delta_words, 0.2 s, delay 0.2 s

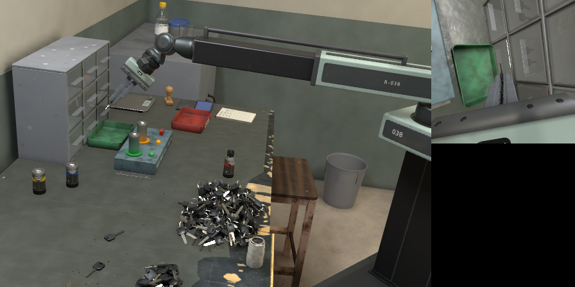R -287 596 1609, -63 76 -13, -77 -64 3, 5. Camera 1520, 4 41 91, 100 -9 0

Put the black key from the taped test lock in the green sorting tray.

R down 48 tipaway 0 close 5
